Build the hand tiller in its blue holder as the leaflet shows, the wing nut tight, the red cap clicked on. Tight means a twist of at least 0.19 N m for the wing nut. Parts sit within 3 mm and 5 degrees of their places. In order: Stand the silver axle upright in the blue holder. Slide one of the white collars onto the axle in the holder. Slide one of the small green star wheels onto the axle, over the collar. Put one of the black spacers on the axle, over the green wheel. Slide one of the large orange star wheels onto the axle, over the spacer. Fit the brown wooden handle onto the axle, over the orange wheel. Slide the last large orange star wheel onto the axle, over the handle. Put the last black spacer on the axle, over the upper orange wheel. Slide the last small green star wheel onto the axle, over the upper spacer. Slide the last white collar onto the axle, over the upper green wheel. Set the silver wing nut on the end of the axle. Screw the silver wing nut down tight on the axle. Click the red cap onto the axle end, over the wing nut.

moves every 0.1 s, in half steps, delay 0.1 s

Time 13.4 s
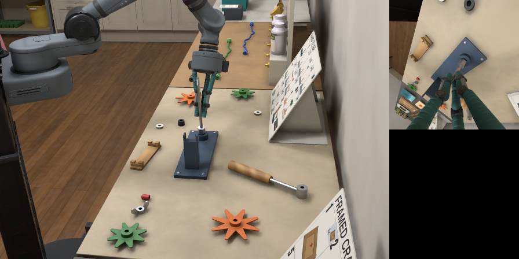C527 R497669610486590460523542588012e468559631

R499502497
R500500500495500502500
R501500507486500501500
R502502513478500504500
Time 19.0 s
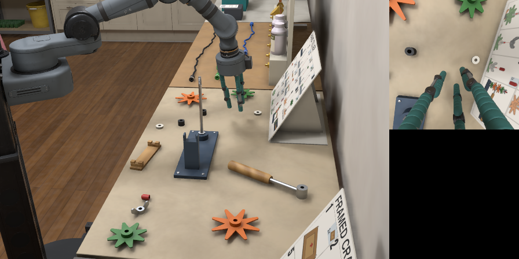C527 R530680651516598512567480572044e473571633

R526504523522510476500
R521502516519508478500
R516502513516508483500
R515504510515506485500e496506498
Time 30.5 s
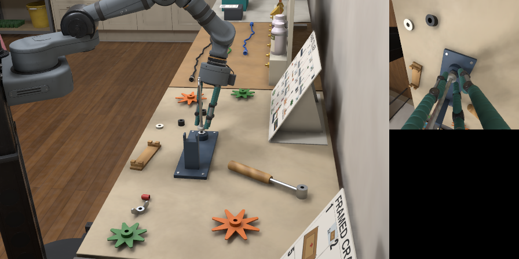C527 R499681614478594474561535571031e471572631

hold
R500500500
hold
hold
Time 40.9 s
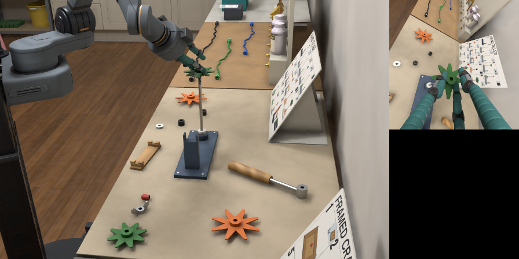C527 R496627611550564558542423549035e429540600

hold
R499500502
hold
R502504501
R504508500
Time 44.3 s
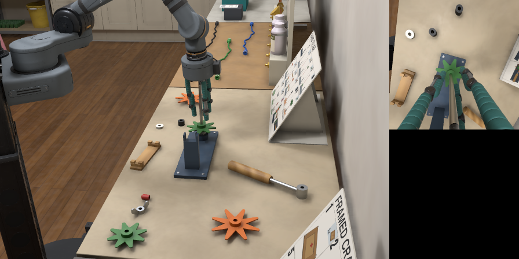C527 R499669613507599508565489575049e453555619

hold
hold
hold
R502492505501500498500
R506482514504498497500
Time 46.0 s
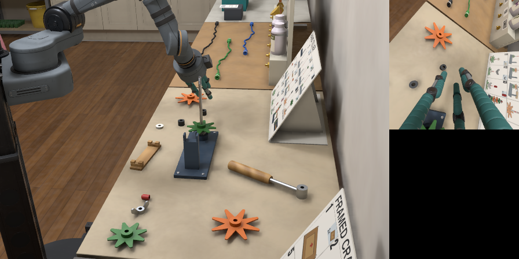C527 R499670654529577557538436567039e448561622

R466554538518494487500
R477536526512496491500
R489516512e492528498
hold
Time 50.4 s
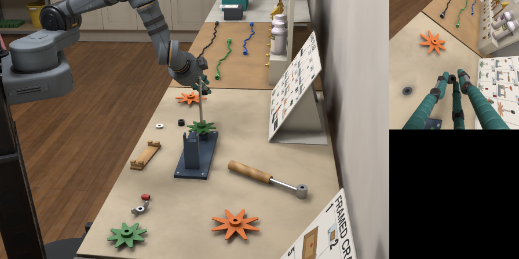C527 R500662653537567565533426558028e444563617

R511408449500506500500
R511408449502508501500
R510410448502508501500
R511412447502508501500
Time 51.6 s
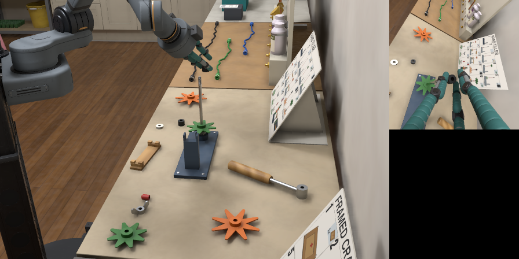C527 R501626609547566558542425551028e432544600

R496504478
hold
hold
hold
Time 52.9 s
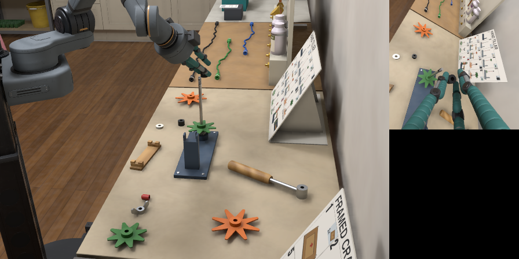C527 R500627603548567557543425550028e432545596

R483508536499500497500
R481510540499500497500
R485510528
R492506514498500499500
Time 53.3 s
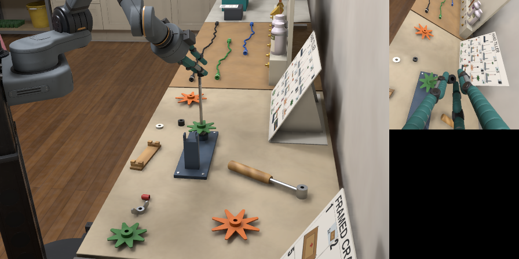C527 R497629610550566556542425551028e429543601

hold
hold
R500500500
hold
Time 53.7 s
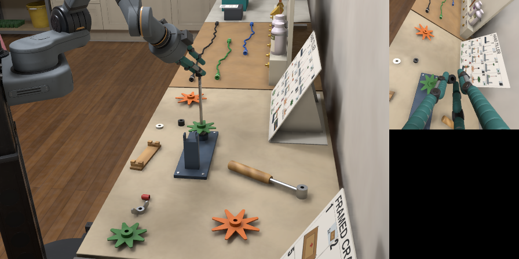C527 R496630611550566556542425552028e428543602

R500502500
R502504501
R504508500
R504510500
R500512500
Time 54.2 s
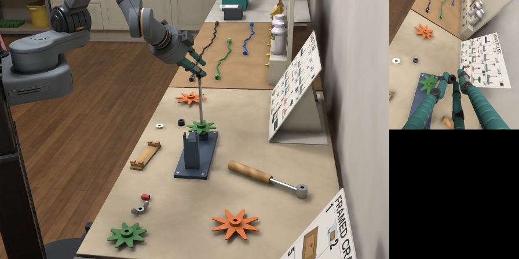C527 R497631612550566556542425552028e428544602

R498512499
hold
R500502500
hold
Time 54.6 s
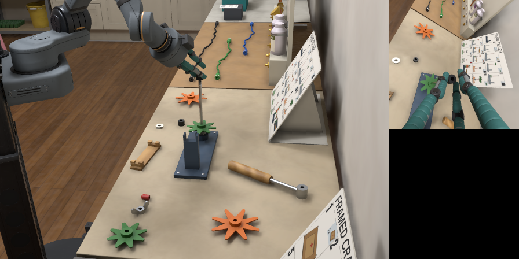C527 R496633611550566556542425552028e429545601

hold
R500504500497500505500
R500510500491500509500
R501520503483500514500
R502526505479500518500
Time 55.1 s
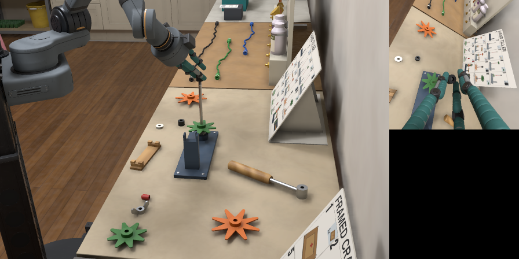C527 R497635611547571553545429555028e429544602

R503530504475502521500
R503532504472502522500
R503538504472500523500
R504534505473500524500
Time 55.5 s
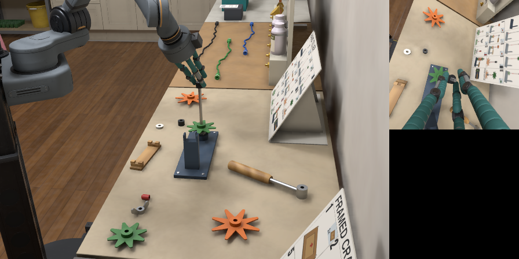C527 R497641613535585538555448565028e432542609

R504534502473500524500
R504536502472500522500
R503538504472502522500
R503538504474502522500
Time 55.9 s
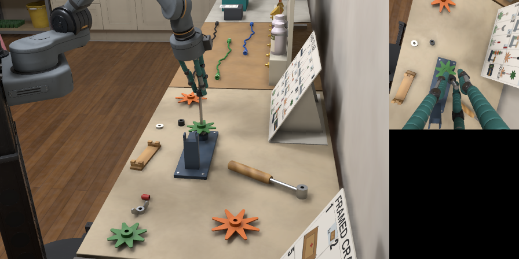C527 R498649613520596520562472574028e438543616

R504538502473500524500
R504538502472500523500
R503538504472502522500
R503538504472502522500
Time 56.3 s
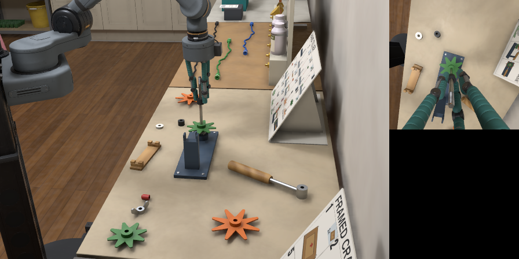C527 R498657614502600500565498576028e448549623

R502540501472500522500
R502540501472500522500
R502542501475500521500
R502544501480500516500
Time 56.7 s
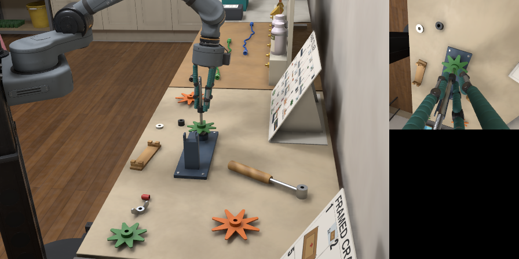C527 R499665615486597481564524573027e459559630

R502544501485500510500
R502538501
R500526500
R498514499501500498517
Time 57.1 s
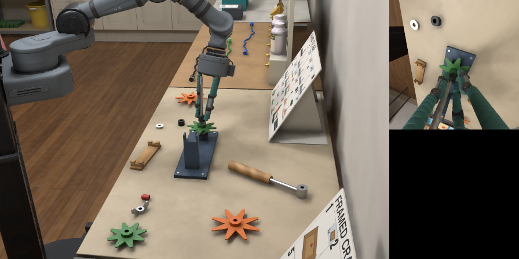C527 R499674615479594472562535571027e466570634

R500506500500500500500
hold
hold
hold
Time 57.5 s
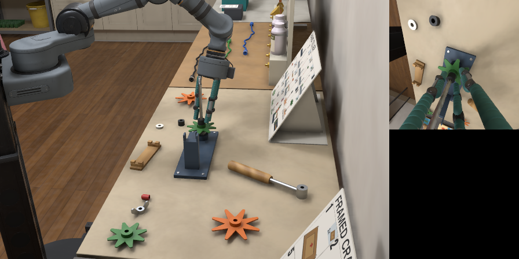C527 R499675615479594472562535571043e466572634

hold
hold
hold
R502494505503500499500
R502488513505498498500
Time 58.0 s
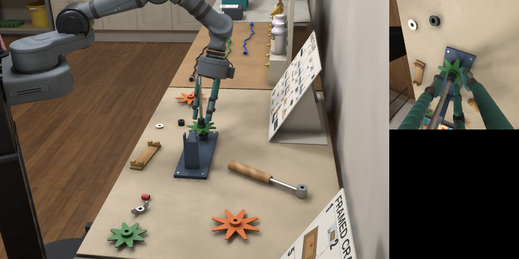C527 R499675615479594472562534571044e466572634

R505484532513494493500
R510484553521492491500
R510486569527488487500
R509490575530486487500
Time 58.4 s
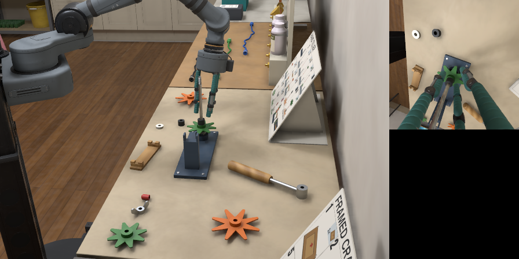C527 R501671623486597483560523577044e463567635

R499496581533488486500e466476509
R490502581533488486500
R481508581534486484500
R477510581534486484500
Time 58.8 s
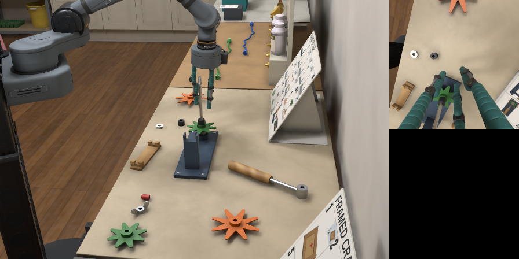C527 R500671640497600504552498585044e457562637

R473512579535486485500
R473512579534486487500
R473512579533488486500
R472510581534488484500
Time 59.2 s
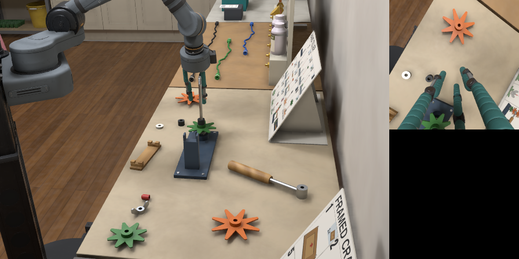C527 R494673657506596529542472586044e451559638

R471510580535486485500
R473510579534486484500
R475510580533486486500
R472510581534486487500
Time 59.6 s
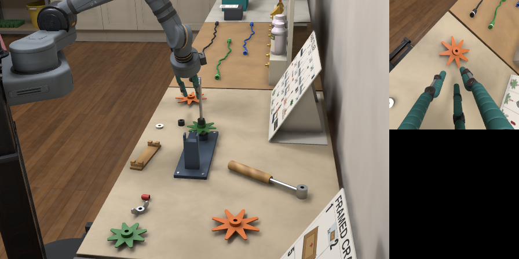C527 R488676674512585551529448580044e446564639

R474508577533488486500
R476508569531488485500
R480506553525490488500
R488504535515494492500
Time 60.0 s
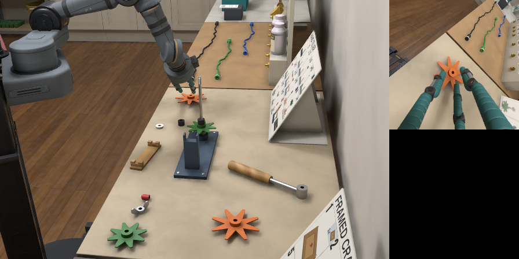C527 R483677690514571570515429569044e443574640

R495502518508498498500
Re492510498
hold
hold
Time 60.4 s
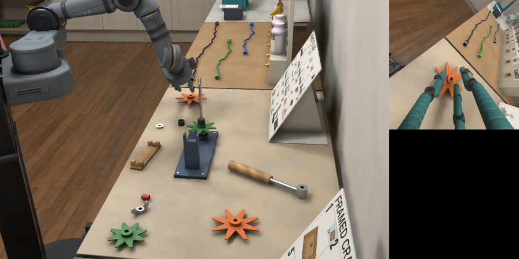C527 R482678693514567573513425565044e442578640

hold
R500500500
hold
hold
hold
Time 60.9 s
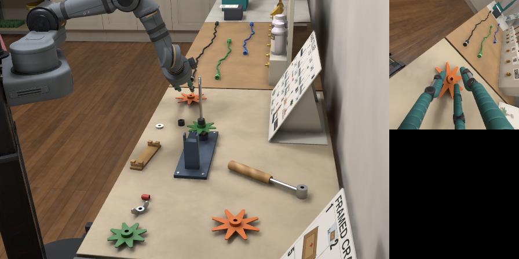C527 R482678693514567573513425565044e441578640

R504506505
R509512509
R515522515
R520528518
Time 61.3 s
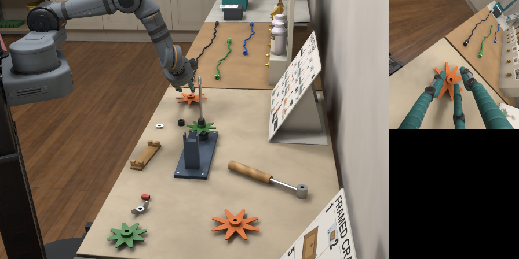C527 R483679694514567573513425565044e442579641

R517530514501500498500
R511528508
R505520503
R502512501
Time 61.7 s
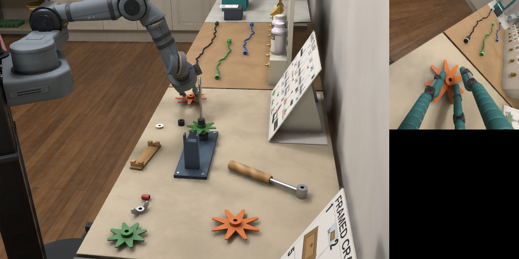C527 R486686697514566574512425565044e445586643

hold
hold
hold
R500504500499500502487
hold
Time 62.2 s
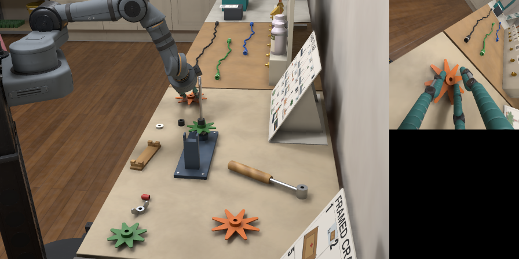C527 R486686697514566574512425565044e445587643

hold
R497502501
hold
hold
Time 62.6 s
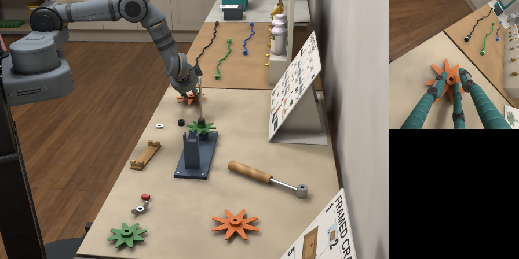C527 R486687697514566574513425565036e446587643

hold
R499500502500500500505
hold
hold
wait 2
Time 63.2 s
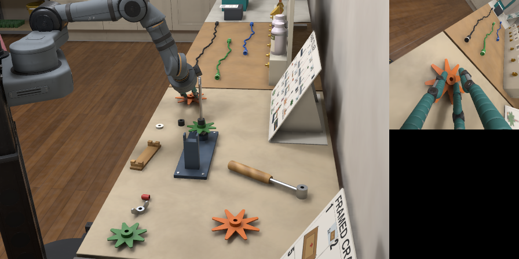C527 R486687697514566574513425565036e445587643

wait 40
R500490500
R501478498
R503458486500504500500
R507444470500508500500
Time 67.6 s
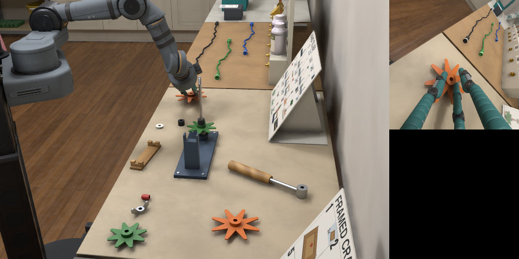C527 R486683697514566573513425565036e445585643

R516434449500514500500
R520434434502520501500
R524434422502524501500
R525434416500524500500
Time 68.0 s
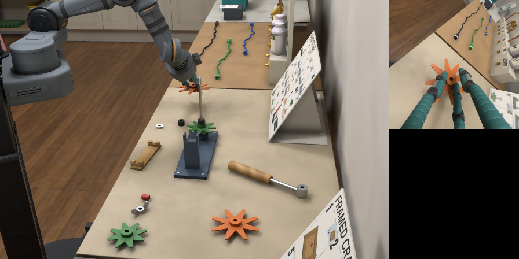C527 R490670685524566571521425563036e441573637

R526434414500524500500
R526434414500526500500
R526434414500526500500
R526434414499526502500
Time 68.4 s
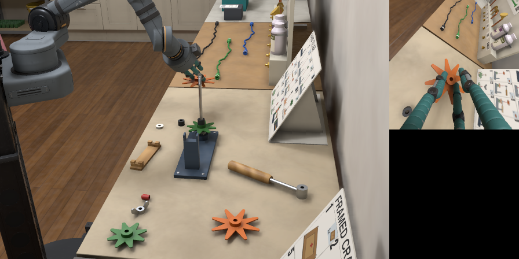C527 R495655666537566565532425558036e434561629

R525436416502526501500
R526436414502526501500
R526434414500524500500
R525434416500524500500
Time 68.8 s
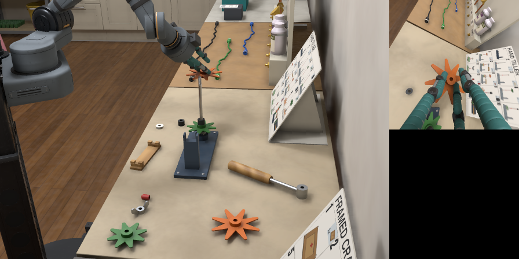C527 R501641648549566557543425550036e428551623

R525436416500526500500
R525436416500526500500
R520446413500522500500
R513460409500518500500
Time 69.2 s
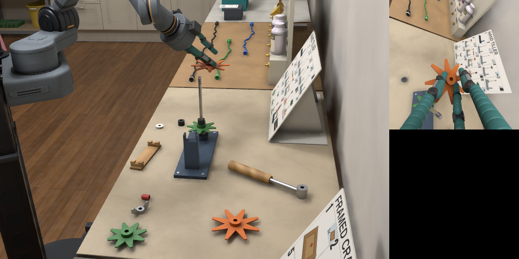C527 R506627629558566547552425541036e423543619

R503482406501512498500
R492500409
R491508429
R493506453
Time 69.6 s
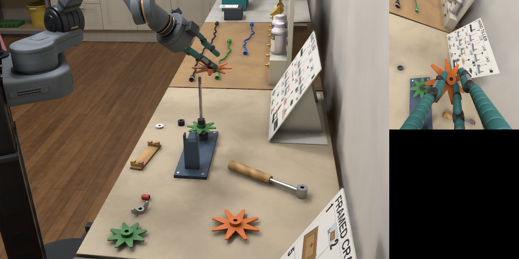C527 R506624610562566543555425537036e423542611

R497504480
R498502495
hold
hold
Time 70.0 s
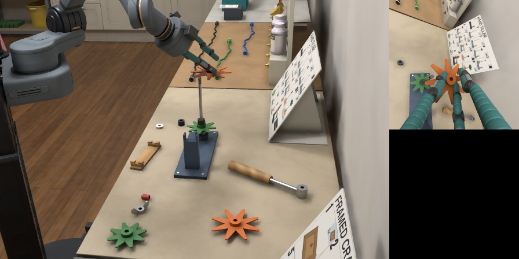C527 R505625606562566543555425537036e424543607

hold
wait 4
R493500505
R483502511
R473504517
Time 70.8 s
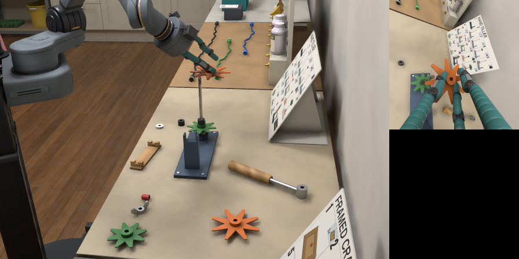C527 R504625607562566543555425537036e424543608

R465504522
R466504520
R473506517
R483506511
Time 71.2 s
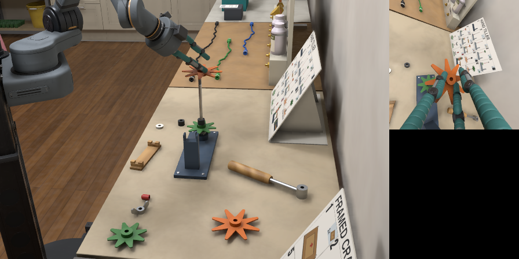C527 R497626611562566542554425537036e419541611

hold
R499502502
hold
hold
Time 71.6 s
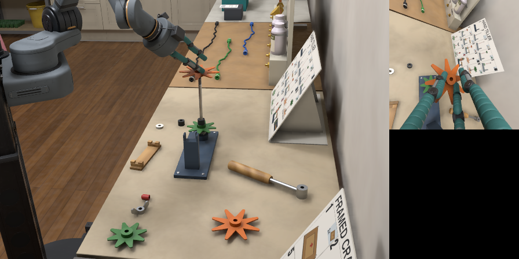C527 R496627612562566543555425537036e418540611

hold
R501502498
R504506497
R504510497
R503510499
R499510502
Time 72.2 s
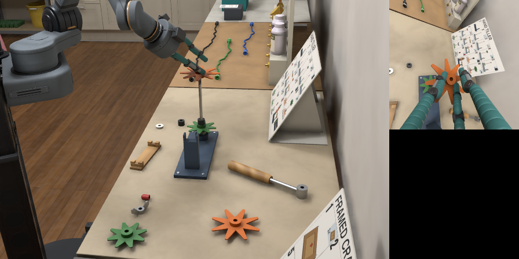C527 R497628611562566543555425537036e419541611

R497508501
R500498500
hold
hold
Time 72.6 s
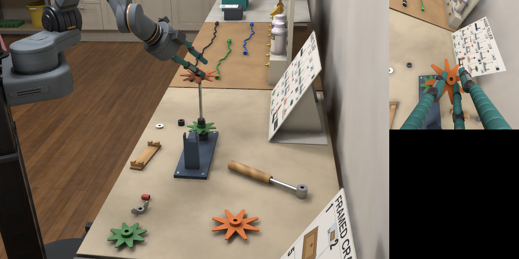C527 R497630612562566543554425537036e419542610

hold
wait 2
R498508499
R500516500499500502500
R502528501494500506500
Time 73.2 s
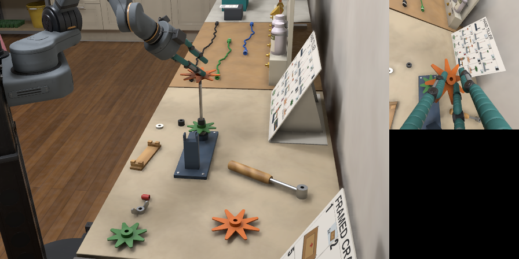C527 R497630612562566543555425537036e419542610

R502536501491500513500
R503544504486500522500
R503546504480500528500
R504548505479500530500
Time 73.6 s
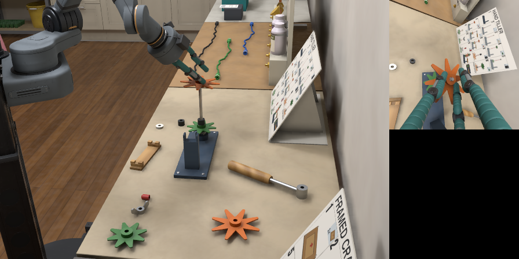C527 R497637612555574539561433542036e423543611

R504550502479500530500
R504560502478500532500
R504568502477500531500
R506570501479500527500
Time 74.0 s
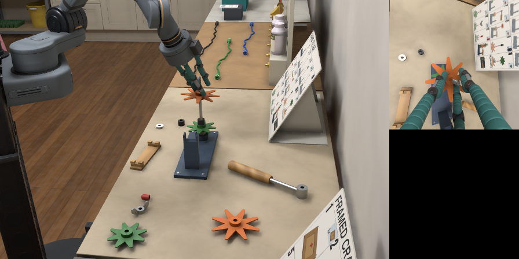C527 R498649613536590526574456551036e433544615

R504566502482502525500
R502554501489502517500
R500540500493500510500
R497524501
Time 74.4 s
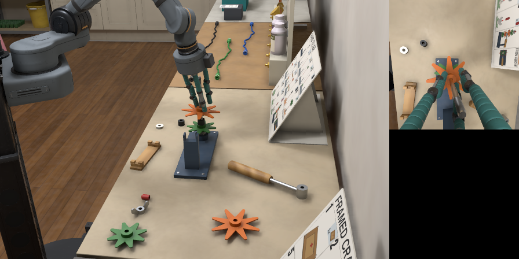C527 R499663613519597513580476555036e445550618

R499512502500500500516
R500504500
hold
hold
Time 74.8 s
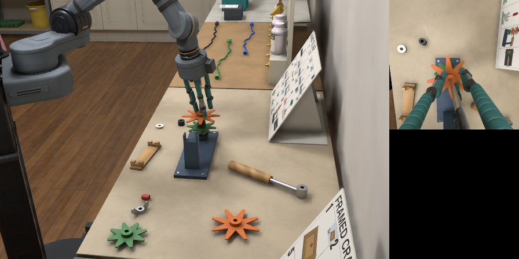C527 R499666613518598512580478555043e447552618

hold
hold
R504492502499502502500
R510484503496504503500
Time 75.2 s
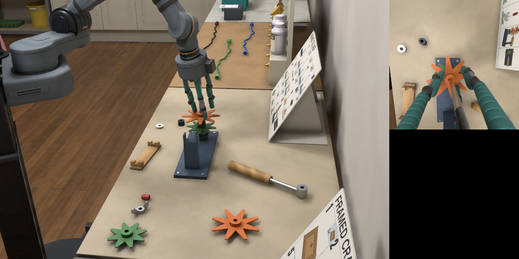C527 R499666613518598512580478555052e447552618

R523472508494510506500
R539460512493516508500
R553456515492522511500
R560458514492526511500
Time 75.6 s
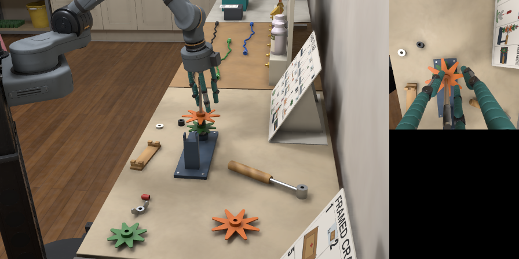C527 R504660615515599508585483550052e449551621

R560472498493528508500
R555490473495530504500
R551510443499532502500
R549526422500534496500
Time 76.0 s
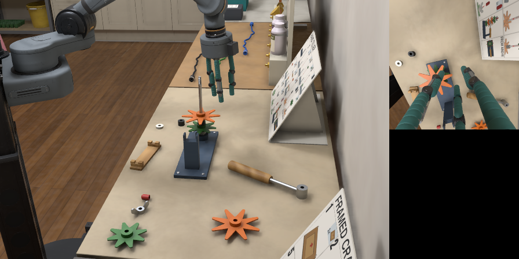C527 R516654614509600500594491532052e457555622

R546536411500534491500
R545536413499532486500
R544534415498532483500
R543532416497532480500
